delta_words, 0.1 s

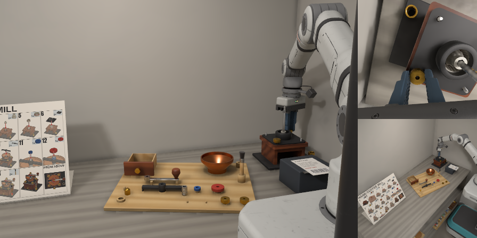R 399 381 1246, -2 100 -3, -81 -3 -58, 22. Base. Camera 488, -1 26 97, 100 3 0

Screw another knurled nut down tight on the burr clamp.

R up 1 cw 2 close 10 B500500500
